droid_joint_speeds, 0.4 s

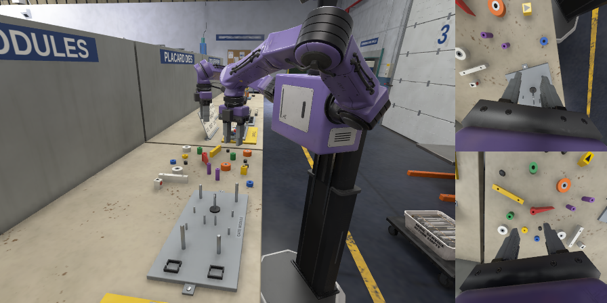R joints 131 77 61 124 -38 -116 83, 402 -306 1074, 0 1 -100, -1 100 1, 50. L joints 126 22 69 115 94 87 -86, 369 14 1059, -1 1 -100, -60 80 1, 40. Torso joints 785. Base. Camera 625 744 1307, -29 -89 -35, -95 30 2

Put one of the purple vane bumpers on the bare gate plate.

[-0.35, 0.31, -0.27, -0.17, -0.76, 0.51, -0.72, 0.47, -0.44, -0.63, -0.14, -0.57, -0.16, -0.28, 0.95, 0.57, 0.000, 0.000, 0.000, 0.000]
